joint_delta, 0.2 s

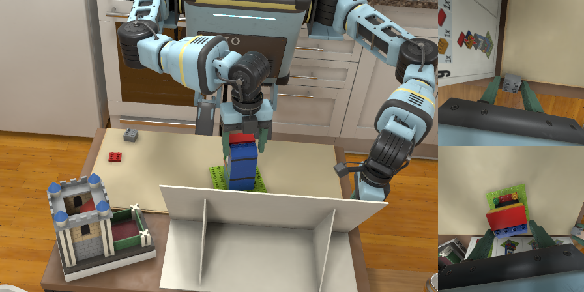R joints 120 4 -82 68 89 -97 -130, 561 18 143, 1 2 -100, -24 97 2, 74. L joints 117 38 -100 65 104 -74 -72, 636 288 25, 4 -19 -98, -99 10 -6, 44. Torso joints 403. Base. Camera 1503 -28 956, -76 -1 -65, -6 100 5

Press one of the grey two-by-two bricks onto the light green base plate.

L498499500499499502499460 B500500500
